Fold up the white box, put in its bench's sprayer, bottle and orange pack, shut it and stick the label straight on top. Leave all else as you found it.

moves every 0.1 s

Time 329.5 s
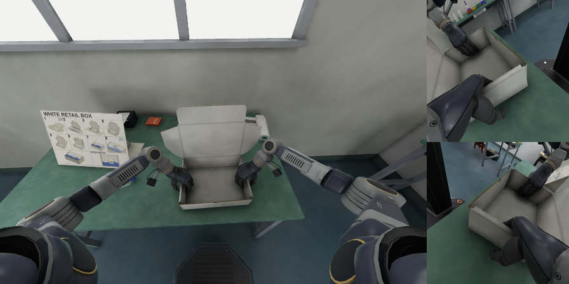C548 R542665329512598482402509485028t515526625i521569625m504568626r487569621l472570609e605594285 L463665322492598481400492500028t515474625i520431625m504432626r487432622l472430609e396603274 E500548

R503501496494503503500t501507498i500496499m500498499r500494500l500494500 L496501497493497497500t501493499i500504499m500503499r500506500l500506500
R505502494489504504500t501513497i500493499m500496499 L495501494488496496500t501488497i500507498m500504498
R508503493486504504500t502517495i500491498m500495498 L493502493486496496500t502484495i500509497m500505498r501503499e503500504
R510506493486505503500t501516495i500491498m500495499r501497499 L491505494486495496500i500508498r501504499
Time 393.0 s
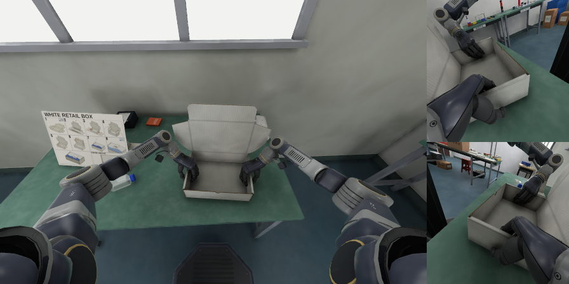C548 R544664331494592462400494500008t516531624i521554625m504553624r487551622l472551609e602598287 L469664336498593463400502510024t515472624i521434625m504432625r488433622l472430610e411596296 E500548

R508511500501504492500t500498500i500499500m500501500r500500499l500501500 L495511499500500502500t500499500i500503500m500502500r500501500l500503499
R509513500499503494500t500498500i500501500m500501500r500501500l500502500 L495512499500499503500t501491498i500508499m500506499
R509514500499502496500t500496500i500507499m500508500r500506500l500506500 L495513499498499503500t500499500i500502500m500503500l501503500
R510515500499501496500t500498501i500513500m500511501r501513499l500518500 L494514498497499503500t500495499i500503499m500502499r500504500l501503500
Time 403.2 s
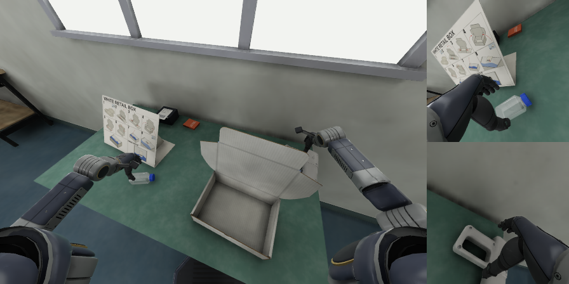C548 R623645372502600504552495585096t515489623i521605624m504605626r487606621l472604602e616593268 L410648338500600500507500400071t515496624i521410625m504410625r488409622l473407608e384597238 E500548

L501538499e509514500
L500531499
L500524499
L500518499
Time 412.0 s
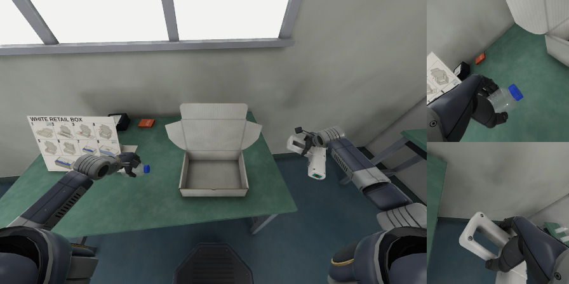C548 R623644372503600505551494586074t515504625i524593625m506593625r490543556l478542551e617592269 L410645339500600500507500400043t515483624i521425625m504425625r488426622l473427609e384595239 E500548

hold
L500499498
hold
hold
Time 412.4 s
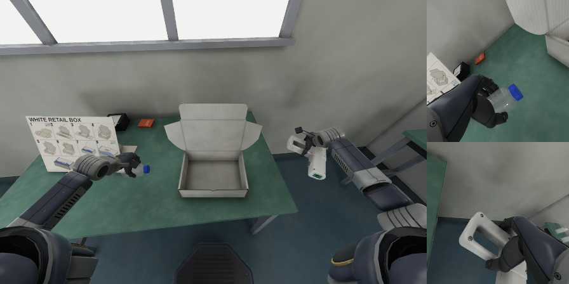C548 R623645372503600505551495586074t515504625i524593625m506593625r490543556l478542551e616592267 L410645338500600500508500400043t515483624i521425625m504425625r488426622l473427609e383595238 E500548

hold
hold
hold
hold
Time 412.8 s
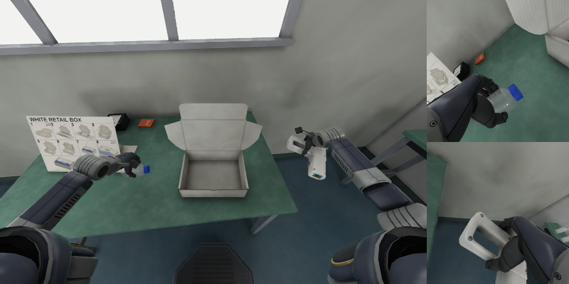C548 R623645372503600505551495586074t515504625i524593625m506593625r490543556l478542551e616592268 L410645338500600500507500400043t515483624i521425625m504425625r488426622l473427609e383595238 E500548

R489495487500492500500
R479493475500484500500
R476493471499482500500
R475493471499482500500e507499472
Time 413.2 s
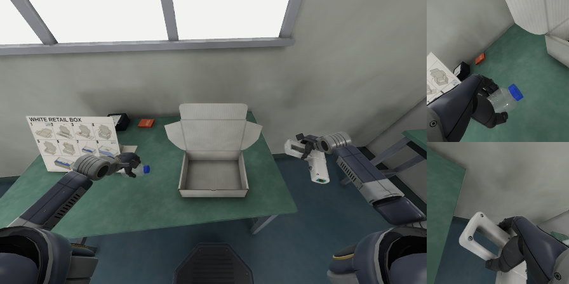C548 R616643364502600505534495594074t515504625i524593625m506593625r490543556l478542551e618594258 L410645338500600500507500400043t515483624i521425625m504425625r488426622l473427609e383595238 E500548

R475493472500481500500e506497473 Lt500479495l500501500
R476493473500481500500e505496474
R476493472499481500500e504495476
R476493472499482500500e504494478
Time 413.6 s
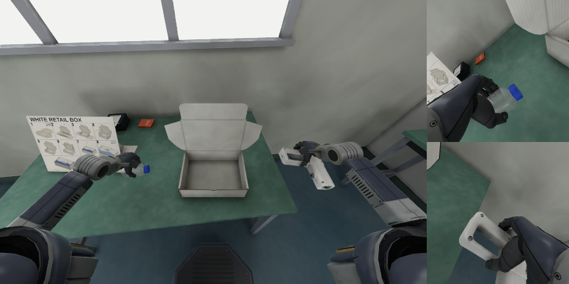C548 R605641352500600506506494600074t515504625i524593625m506593625r490543556l478542551e621593246 L410645338500600500507500400043t515483624i521425625m504425625r488426622l472427609e383595238 E500548

R475493472499482500500e503494479
R476493472499481500500e502494481
R477493473499481500500e502494483
R477493474499482500500e503492484
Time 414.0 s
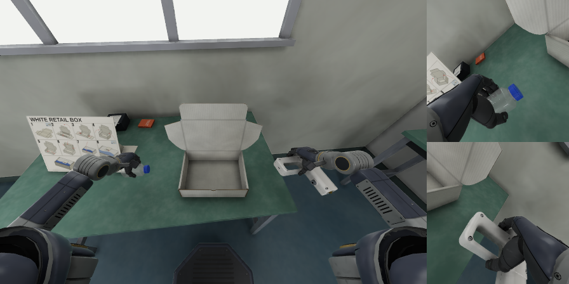C548 R594638340499600505478495597074t515504625i524593625m506593625r490543556l478542551e621591237 L410645338500600500507500400043t515483624i521425625m504425625r488426622l472427609e383595238 E500548

R478491475499482500500e502493487
R480489476500482500500e502492489
R483485481500481500500e503491495
R483482485499481500500e504491502
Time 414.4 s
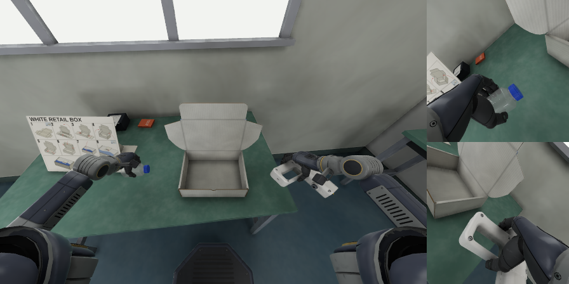C548 R585633330497600505451494587074t515504625i524593625m506593625r490543556l478542551e622587232 L410644338500600500507500400043t515483624i521425625m504425625r488426622l472427609e383595239 E500548

R474484488499482500500e505492507
R462488488500482499500e505494511
R454492488500484499500e504497516
R450496487500485500500e503500518
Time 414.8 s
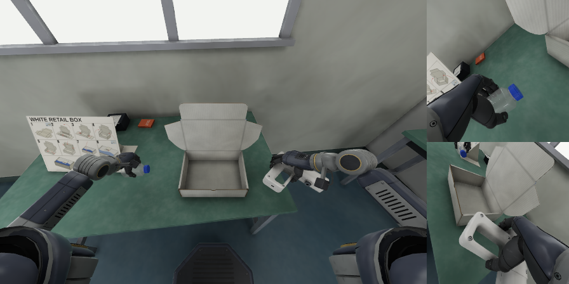C548 R570629325496600504430495571074t515504625i524593625m506593625r490543556l478542551e624585236 L410645338500600500507500400043t515483624i521425625m504425625r488426622l472427609e383595238 E500548

R449498487500486500500e501502523
R449499489500486500500e500502530
R449500492500486500500e498502538
R449500497500486500500e495503546
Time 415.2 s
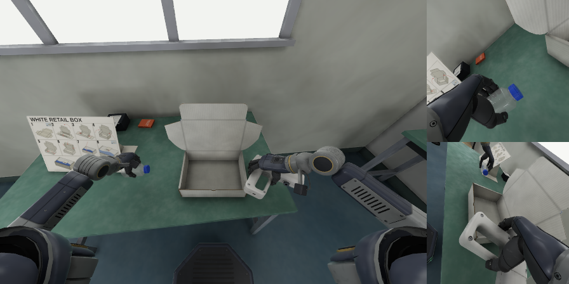C548 R547629320495600502416495554074t515504625i524593625m506593625r490543556l478542551e623586249 L410645338500600500507500400043t515483624i521425625m504425625r488426622l472427609e383595238 E500548

R449500502500487500500e490503552
R449500507500487500500e484503556 Lm500504500
R449501513501487500500e477502558
R450502517501487500500e471501557
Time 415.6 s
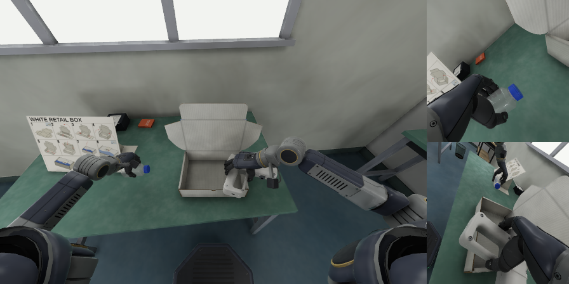C548 R524630324495600501407495535074t515504625i524593625m506593625r490543556l478542551e616588274 L410645338500600500507500400043t515483624i521425625m504425626r488426622l472426609e383595238 E500548

R452502521501488500500e466500554
R453503524501489500500e462499550
R453503525501489500500e458498545
R455502525501489500500e456497539
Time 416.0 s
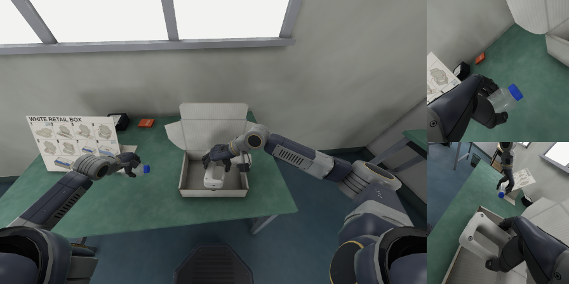C548 R503631334495600500402495518074t515504625i524593625m506593625r490543556l478542551e600587296 L410645338500600500507500400043t515483624i521425625m504425626r488426622l472426609e383595238 E500548

R462501522501490500500e460497530
R470501517501492500500e467497522
R481500511501495500500
R490499506
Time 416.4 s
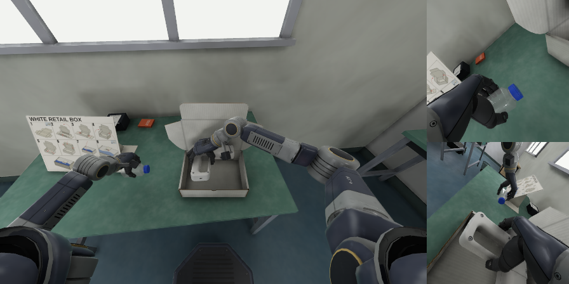C548 R489633342495600499400495505074t515504625i524593625m506593625r490543556l478542551e585586306 L410645338500600500507500400043t515483624i521425625m504425626r488426622l472426609e384595238 E500548

R497498503
R501498500502500500500
hold
hold
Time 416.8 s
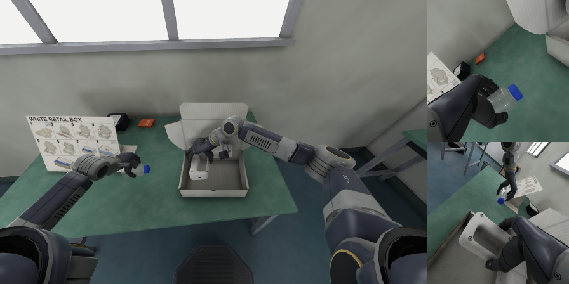C548 R487632343495600500400495505074t515504625i524593625m506593625r490543556l478542551e584586307 L410645338500600500507500400043t515483624i521425625m504425626r488426622l472426609e383595238 E500548

hold
R501498499501500500500
R501507499
R501523498501501500500
R501533498e496516494
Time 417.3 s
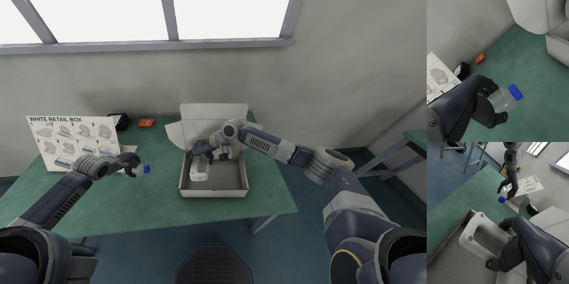C548 R487637343495600500400495506074t515504625i524593625m506593625r490543556l478542551e584589306 L410645338500600500507500400043t515483624i521425625m504425626r488426622l472426609e384595238 E500548

R502533498e496514494
R501531499e495513495
R501530499e494514495
R501526499e494513495
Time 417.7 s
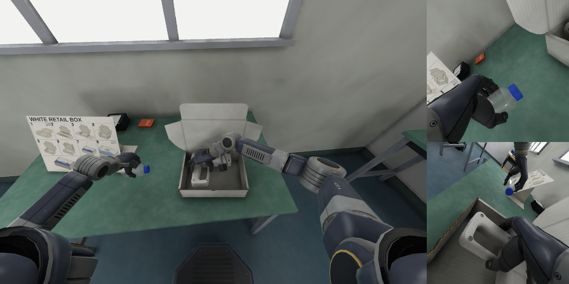C548 R487653343495600500400495506074t515504625i524593625m506593625r490543556l478542551e582596303 L410645338500600500507500400043t515483624i521425625m504425626r488426622l472426609e384595238 E500548

R501521498e495509496
R501516498e495507498
R501513499e496506498
R501509499500500500500t501519499i500489501m499490500e497504499
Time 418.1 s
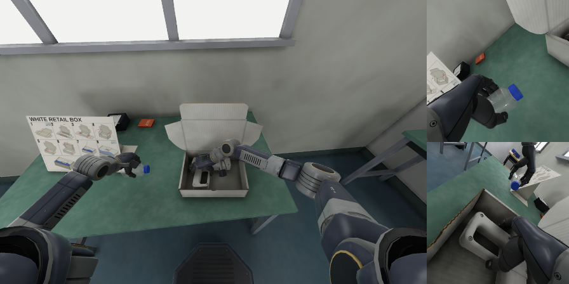C548 R488661342495600500400495506074t515504625i524593625m506593625r490543556l478542551e580600301 L410645338500600500507500400043t515483624i521425625m504425626r488426622l472426609e384595238 E500548

R500503499t499500500i500499500m500499500
Rt500499500i500502500m500501500
Rt500498500i500503500m500503500
Rt500498500i500504500m500504500
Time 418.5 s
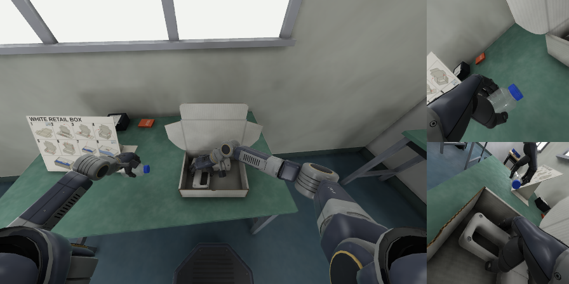C548 R487662342495600500400495506079t515501624i524595625m506595626r490543556l478542551e579600301 L410645338500600500507500400043t515483624i521425625m504425626r488426622l472426609e384595238 E500548

Rt500491500i500507500m500508500r500499502l500499501
Rt500487498i500508499m500510499r500500504l500500503
Ri500506499m500507500r500499504l500499504
Ri500504499r500497504
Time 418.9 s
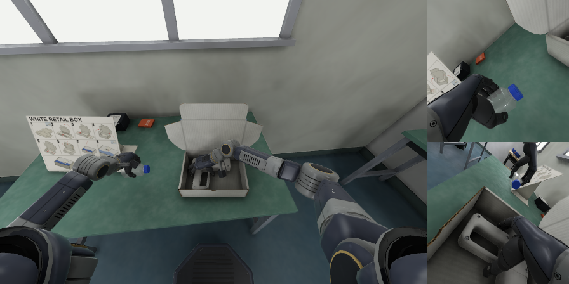C548 R487662343495600500400495506096t514490623i524604625m506605625r490542560l478541554e579600301 L410645338500600500507500400043t515483624i521425625m504425626r488426622l472426609e384595238 E500548

Rt501498500m500501500r500497504l501497504
Rr500498504l501498503
Rr500500502l501499503
Rr500500502 Lt499479496m500505499
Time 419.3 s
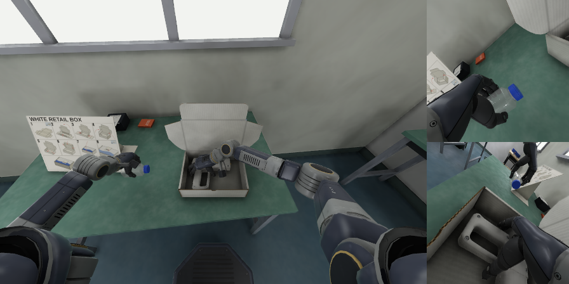C548 R487662343495600500400495506096t515487623i524606624m506606625r490539564l478539558e579600301 L410645338500600500507500400043t515483624i521425625m504425626r488426622l472426609e384595238 E500548

Rr500501502
Rl500500501
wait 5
R502500499
hold
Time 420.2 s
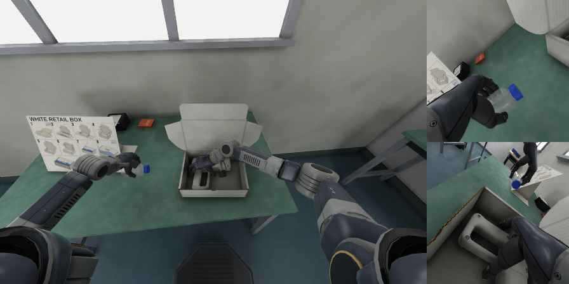C548 R488662343495600500400495506096t515488623i524606624m506606625r490540566l478539560e580600301 L410645338500600500507500400043t515483624i521425625m503425626r488426622l472427609e384595238 E500548

hold
hold
R501481499 L509480498500507500500
R501463499 L520464498500514500500
R501457499e508480509 L536471497500514500500
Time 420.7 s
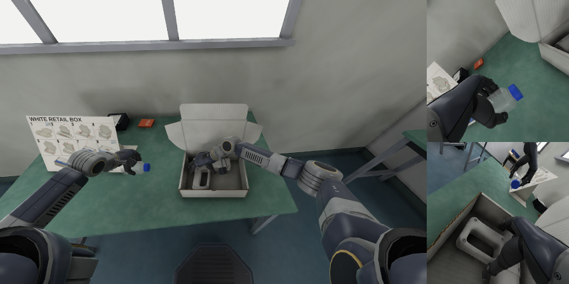C548 R488654343495600500400495506096t515488623i524606624m506606625r490540566l478539560e582597302 L414637338500600500497500400043t515483624i521425625m503425626r488426622l472427609e381591239 E500548

R502459498e507479509 L549487496500512500500
R507460497e510481505 L554495496500510500500
R514461496e515483501 L555498497500509500500
R525463492e523486494 L555500496500509500500
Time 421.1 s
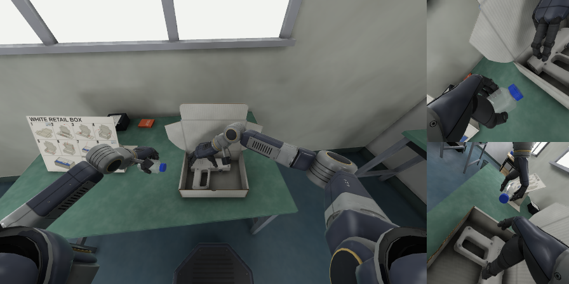C548 R491637342495600500400495506096t515488623i524606624m506606625r490540566l478539560e587588304 L437634337500600500481500402043t515483624i521425625m503425626r487426622l472427609e382591250 E500548

R534466489e529488488 L554500496500510500500
R539467488e532488484 L555499496500510500500
R540468487e531489481 L554499496500509500500
R540468487e528489480 L554499496501509499500
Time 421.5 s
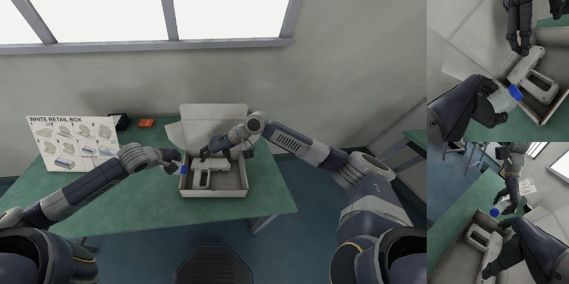C548 R507622337494600501400494506096t515488623i524606624m506606625r490540566l478539560e600583297 L461634335499600500466500406043t515483624i521425625m503425626r487426622l472427609e387594267 E500548

R540469488e527489479 L554499496501509499500
R539469488e525490478 L553499496500509500500
R539468487e522489478 L554499496500509500500
R539468487e521488477 L554500496500509500500
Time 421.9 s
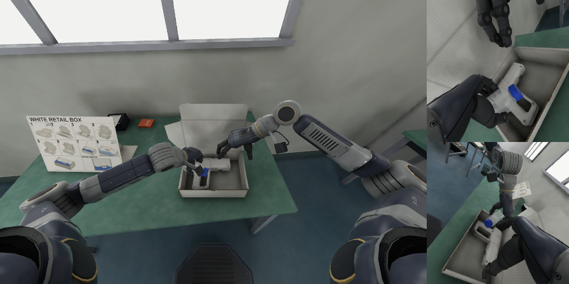C548 R524608331495600501400495506096t515488623i524606624m506606625r490540566l478539560e612578287 L485634334500600500453500411043t515483624i521425625m503425626r487426622l472427609e399597285 E500548

R539468488e519487478 L553500496500509500500
R539468488e517488478 L553499496500509499500
R538469488e515489478 L552499496501509499500
R532474489 L545499496501508500500
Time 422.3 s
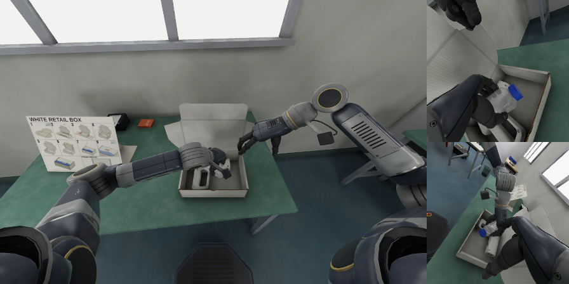C548 R542594326494600501400494506096t515488623i524606624m506606625r490540566l478539560e620573276 L508634333500600500442500419043t515483624i521425625m503425626r487426622l472427609e416596299 E500548

R525479492 L535499497500506500500
R516486495 L522499498500504499500e517496510
R508492497 L511499499
R502496498 L503499499501501499500
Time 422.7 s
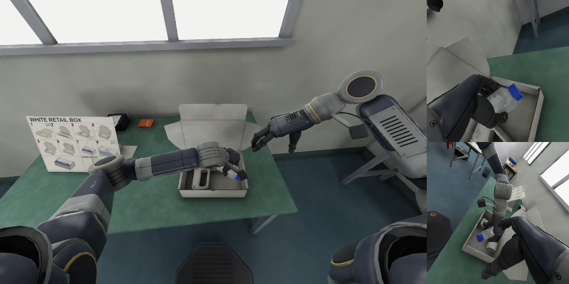C548 R550588324494600500400494506096t515488623i524606624m506606625r490540566l478539560e622571272 L519634332500600500437500423043t515483624i521425625m503425626r487426622l472427609e424595305 E500548

hold
hold
hold
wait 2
R498500499
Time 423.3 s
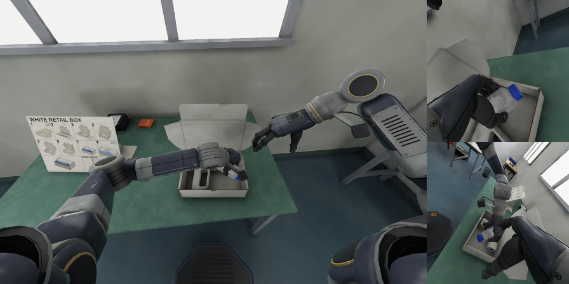C548 R550587324495600500400495506096t515488623i524606624m506606625r490540566l478539560e622571272 L520634332500600501436501423043t515483624i521425625m503425626r487426622l472427609e425595305 E500548

R497500498 L499500498
hold
R498499499
hold
hold
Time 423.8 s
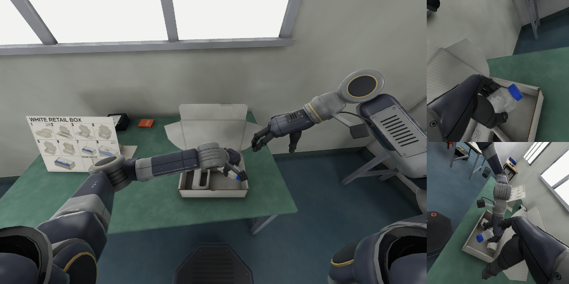C548 R549587324495600500400495506096t515488623i524606624m506606625r490540566l478539560e622571272 L520634332500600501436501423043t515483624i521425625m503425626r487426622l472427609e425595304 E500548

L499516499
L499532499
L498536499e498514490
L498533499500500500500
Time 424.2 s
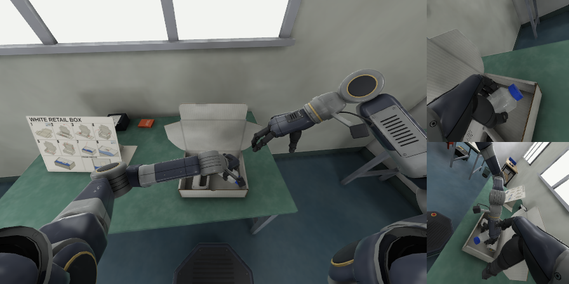C548 R549587324495600500400495506096t515488623i524606624m506606625r490540566l478539560e622571272 L520645332500600501436501423043t515483624i521425625m503425626r487426622l472427609e424600301 E500548

L499531500
L500530499
L499525499
L499519499
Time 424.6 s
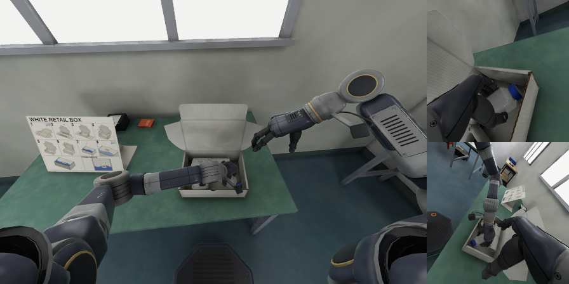C548 R549587324495600500400495506096t515488623i524606624m506606625r490540566l478539560e622571272 L520658332500600500436500423043t515483624i521425625m503425626r487426622l472427609e424605297 E500548

L499514499e502503498
L499512499t498484497i500507499m500504499r501502499l499501500
L499506500t499495500i500502500m500501500r500501500l500501500
Lt500501500i500499500m500499500r500499500l500499500
